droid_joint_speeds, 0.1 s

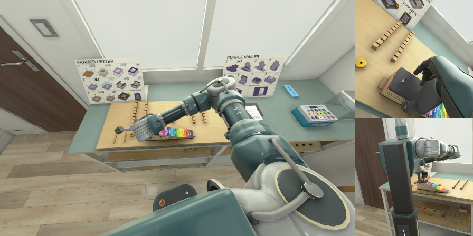R joints 73 22 -105 113 32 -92 114, 465 20 883, 1 0 -100, 97 -26 1, 44, tips 15 6 124, 15 87 125, 6 44 74, -10 40 66, -22 39 59. Torso joints 757. Base. Head -18 56. Camera 121 -25 1466, 53 -17 -83, -31 -95 0

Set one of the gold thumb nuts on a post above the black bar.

[0.14, 0.05, 0.16, 0.18, 0.19, -0.16, -0.08, 0.54, 0.000, 0.000, 0.000, 0.000, 0.000, 0.000, 0.000, 0.000, 0.000, 0.000, 0.000, 0.000, 0.000, 0.000, 0.000, 0.001, 0.000, 0.000, 0.00, 0.00, 0.00]
